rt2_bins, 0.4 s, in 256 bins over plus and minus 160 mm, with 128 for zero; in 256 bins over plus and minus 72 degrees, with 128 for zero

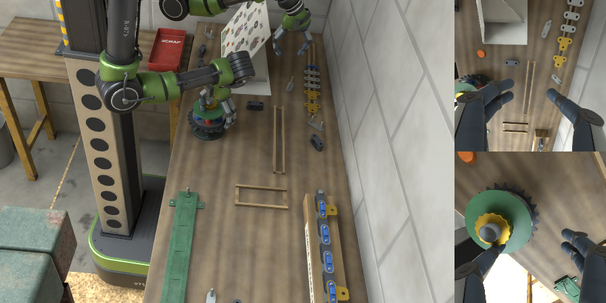R 250 -39 935, -1 0 -100, 85 -53 -1, 90, tips 0 -49 147, 12 58 147, -12 58 146. L 461 157 1084, 0 1 -100, 100 6 0, 52, tips 0 35 145, 12 -34 146, -12 -34 146. Base. Camera 342 -1112 1894, -3 69 -72, 99 12 8

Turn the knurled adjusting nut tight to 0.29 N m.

0 150 148 128 128 128 128 36 128 123 127 128 128 128 128 128 128 129 130 127 128 128 128 149 128 128 128 128 128 128 128 128 128 128 129 128
